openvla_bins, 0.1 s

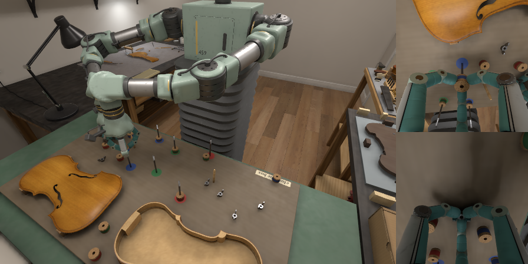R -365 28 865, 1 78 62, 91 -26 33, 8, tips 0 -12 131, 9 5 131, -12 6 132. L -252 65 678, 0 79 61, -99 -9 11, 20, tips 0 18 131, 15 -9 131, -16 -9 131. Base. Camera 1392, 0 -78 -62

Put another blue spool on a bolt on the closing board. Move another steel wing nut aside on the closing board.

128 128 128 128 126 125 0 128 125 130 132 129 131 123 130 132 128 131 129 128 128 128 9 128 129 128 129 127 129 127 127 128 128 128 128
